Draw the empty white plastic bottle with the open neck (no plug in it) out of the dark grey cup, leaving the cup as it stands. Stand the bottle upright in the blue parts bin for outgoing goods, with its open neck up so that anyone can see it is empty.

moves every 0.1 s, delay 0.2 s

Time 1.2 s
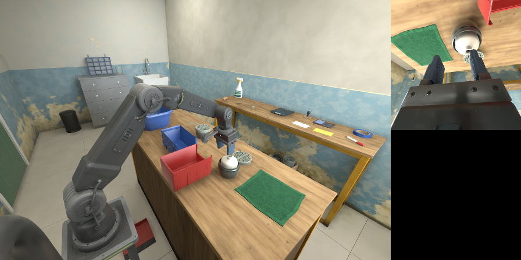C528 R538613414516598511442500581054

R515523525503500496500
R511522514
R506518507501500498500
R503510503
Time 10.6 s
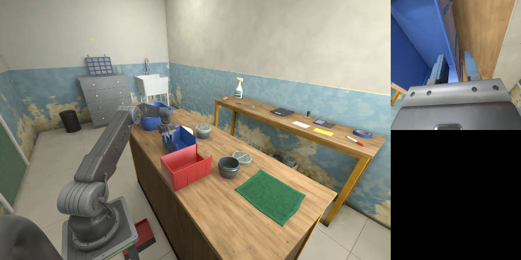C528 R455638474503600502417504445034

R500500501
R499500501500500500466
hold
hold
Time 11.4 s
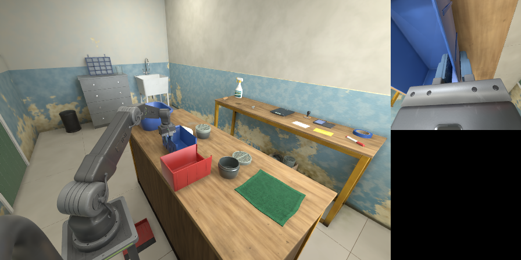C528 R455639474503600502417504445015

hold
R498500498
R494500495
R487500491
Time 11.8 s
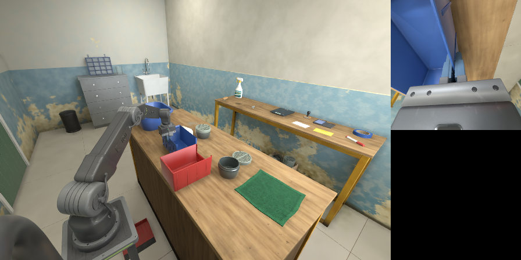C528 R455639474503600502417503445003

R482499488
R478499485
R476499484
R475499483
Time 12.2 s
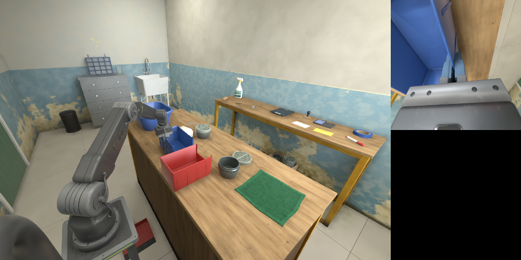C528 R449639470503600502417503445003

R476499483
R476499483
R476499484
R478499485
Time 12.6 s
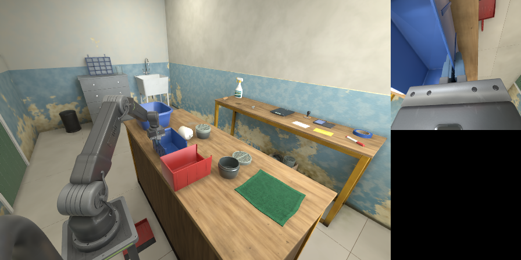C528 R439639463503600502417503445003

R481499487
R486499490
R490499494
R495499497
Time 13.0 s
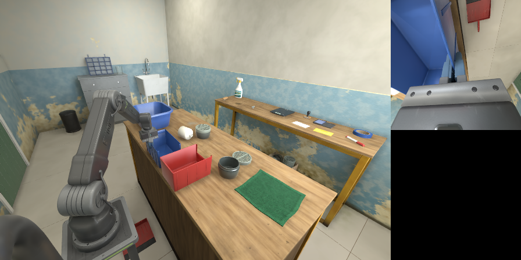C528 R430639456503600502417503445003

R498499499
hold
R500499500
hold
R500499500500500499513
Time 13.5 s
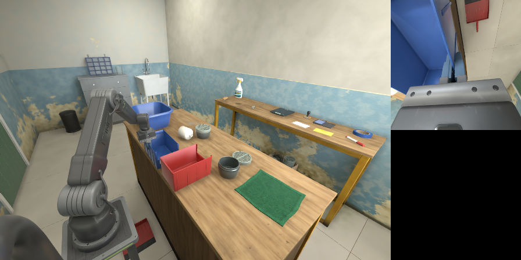C528 R428639455502600502417503445003

hold
hold
hold
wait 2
R500495500500500500540
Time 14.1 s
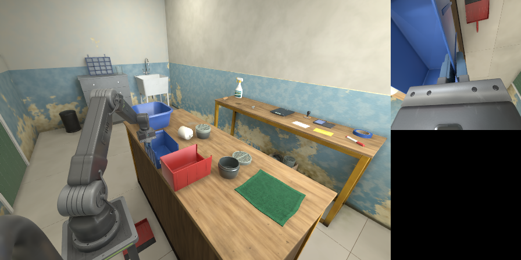C528 R428639455503600502417503445016

R500486500500500500540
R501473501501499499540
R502462504502497499540
R507463512503493498540
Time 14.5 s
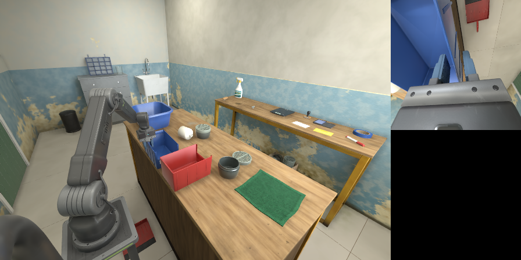C528 R428636455503600502417504445033

R515475521505488496540
R521487527507484495533
R523492529508483494500
R523494529508483494500
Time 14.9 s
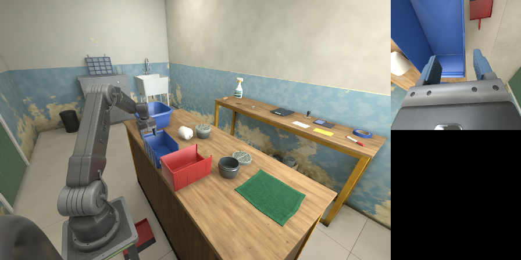C528 R432622461507599509425511435074

R523494528507483493500
R524495527507483492500
R523496526507483492500
R523498524506483491500
